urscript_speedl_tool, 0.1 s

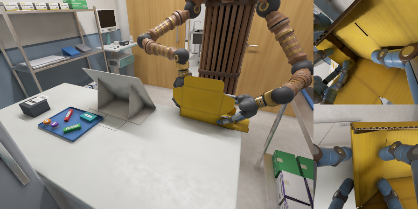R 165 493 819, 15 99 -8, 28 -12 -95, 67, tips 0 -43 179, 43 0 179, 0 43 179, -43 0 179. L 334 505 717, -75 56 35, 51 83 -24, 103, tips 0 26 177, 90 9 176, 0 -97 179, -67 7 178. Base. Camera 549, -2 52 86, 100 4 0

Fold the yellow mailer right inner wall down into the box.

speedl(in_tool([-0.003, -0.004, 0.045, 0.31, -0.33, 0.01]), a=5) # right
rq_move(169) # right
set_thumb([0.000, 0.000, 0.000]) # right
set_index([0.000, 0.000, 0.000]) # right
set_middle([0.000, 0.000, 0.000]) # right
set_ring([0.000, 0.000, 0.000]) # right
speedl(in_tool([0.000, 0.000, 0.000, 0.00, 0.00, 0.00]), a=5) # left
rq_move(104) # left
set_thumb([0.000, 0.000, 0.000]) # left
set_index([0.000, 0.000, 0.000]) # left
set_middle([0.000, 0.000, 0.000]) # left
set_ring([0.000, 0.000, 0.000]) # left
set_base([0.000, 0.000, 0.00])
